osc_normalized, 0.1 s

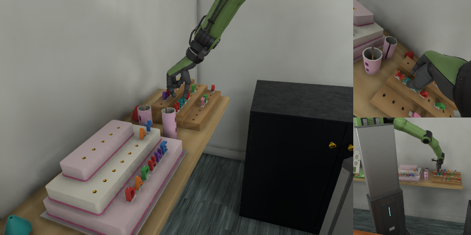R 56 -677 109, -2 5 -100, 80 -60 -4, 11, tips 15 28 125, 16 65 125, 6 44 74, -10 40 66. Base. Camera 363 115 478, -30 -82 -48, -93 37 -4

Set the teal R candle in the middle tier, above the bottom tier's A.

[0.001, -0.002, -0.050, -0.021, -0.005, -0.045, 0.77, 0.000, 0.000, 0.000, 0.000, 0.000, 0.000, 0.000, 0.000, 0.000, 0.000, 0.000, 0.000, 0.000, 0.000, 0.000]
